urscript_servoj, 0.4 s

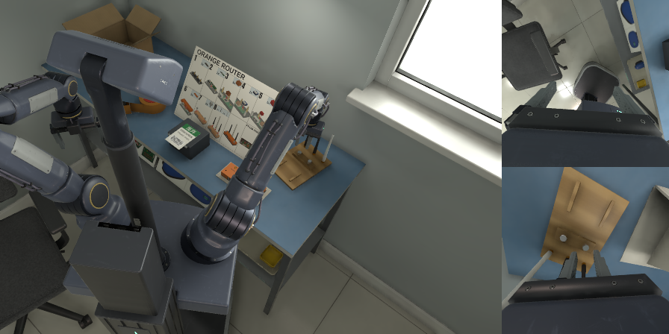R joints 11 40 -19 77 -7 56 -7, 513 -423 87, -1 1 -100, 25 97 0, 31. L joints -8 -11 -14 125 -25 66 29, 279 299 213, 0 0 -100, 41 -91 0, 110. Torso joints 486. Base. Camera -443 -239 1119, 62 0 -79, 11 -99 8
servoj([0.1939, 0.6958, -0.3317, 1.3490, -0.1249, 0.9845, -0.1249]) # right
rq_move(184) # right
servoj([-0.1388, -0.1977, -0.2374, 2.1901, -0.4364, 1.1449, 0.5051]) # left
rq_move(0) # left
set_torso([0.486])
set_base([0.000, 0.000, 0.0000])

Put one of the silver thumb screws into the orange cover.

servoj([0.1955, 0.7017, -0.3305, 1.3542, -0.1264, 0.9662, -0.1306]) # right
set_base([0.000, 0.000, -0.0001])
